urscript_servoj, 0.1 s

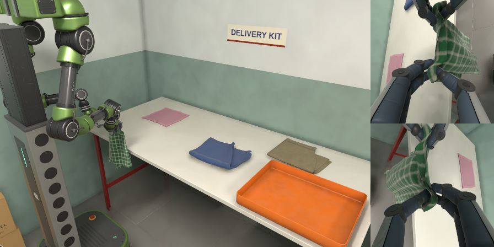R joints -19 -32 122 20 -84 -1, 332 -56 947, 60 47 -64, 73 0 68, 0, tips 0 -10 144, 12 6 145, -12 5 146. L joints -19 -31 121 22 -84 -2, 331 50 947, 59 -50 -63, -73 0 -68, 0, tips 0 6 145, 12 -5 147, -12 -5 147. Torso joints 773. Base. Camera -529 -1392 1704, 67 61 -43, 67 -75 -2
servoj([-0.3390, -0.5499, 2.1232, 0.3517, -1.4595, -0.0096]) # right
rq_move(255) # right
set_thumb([0.000, -0.010, 0.144]) # right
set_index([0.012, 0.006, 0.145]) # right
set_middle([-0.012, 0.005, 0.146]) # right
servoj([-0.3359, -0.5449, 2.1149, 0.3780, -1.4592, -0.0358]) # left
rq_move(255) # left
set_thumb([0.000, 0.006, 0.145]) # left
set_index([0.012, -0.005, 0.147]) # left
set_middle([-0.012, -0.005, 0.147]) # left
set_torso([0.773])
set_base([0.000, 0.000, 0.0000])

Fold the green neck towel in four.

servoj([-0.2776, -0.4294, 2.0490, 0.3685, -1.5806, -0.0293]) # right
set_thumb([0.000, 0.015, 0.130]) # right
set_index([0.012, -0.011, 0.136]) # right
set_middle([-0.012, -0.017, 0.135]) # right
servoj([-0.2659, -0.4276, 2.0369, 0.3959, -1.5718, -0.0651]) # left
set_thumb([0.000, -0.022, 0.128]) # left
set_index([0.012, 0.019, 0.135]) # left
set_middle([-0.012, 0.019, 0.134]) # left
set_base([0.000, 0.000, 0.0001])
